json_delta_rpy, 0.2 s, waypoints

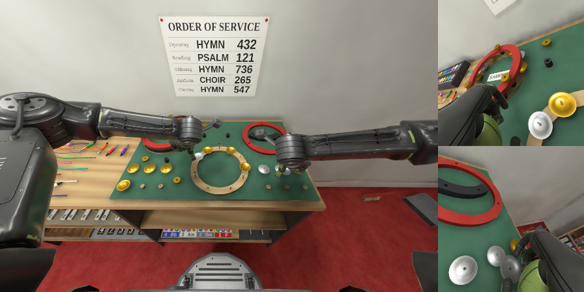R 418 -243 59, 0 1 -100, 62 -79 -1, 23, tips 17 21 106, 17 73 107, 6 44 65, -10 41 58, -21 40 53. L 504 127 60, 0 0 -100, -82 -57 0, 31, tips 16 -15 107, 16 -78 108, 6 -44 74, -10 -41 65, -22 -39 60. Base. Head 0 46. Camera 103 0 515, 70 0 -72, 0 -100 0

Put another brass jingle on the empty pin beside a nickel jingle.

{"right": {"position": {"x": 28.1, "y": 44.7, "z": 0.1}, "rotation": {"roll": 0.0, "pitch": 0.1, "yaw": 5.3}, "grip": 0.08, "thumb": {"thumb_x": 0.4, "thumb_y": 3.9, "thumb_z": -1.0}, "index": {"index_x": 0.1, "index_y": -3.6, "index_z": -1.1}, "middle": {"middle_x": 0.0, "middle_y": 1.0, "middle_z": -0.6}, "ring": {"ring_x": -1.0, "ring_y": 0.8, "ring_z": -0.8}, "little": {"little_x": 0.3, "little_y": 0.0, "little_z": -0.1}}, "left": {"position": {"x": -26.8, "y": 44.1, "z": 0.0}, "rotation": {"roll": 0.1, "pitch": 0.0, "yaw": 5.3}, "grip": 0.33, "thumb": {"thumb_x": -0.4, "thumb_y": -0.6, "thumb_z": -0.4}, "index": {"index_x": -0.1, "index_y": -0.1, "index_z": 0.0}, "middle": {"middle_x": 0.0, "middle_y": 0.0, "middle_z": 0.1}, "ring": {"ring_x": 0.0, "ring_y": 0.9, "ring_z": 0.5}, "little": {"little_x": 0.3, "little_y": -0.1, "little_z": 0.1}}, "base": {"forward": -0.1, "left": 0.0, "turn_left": 0.0}}
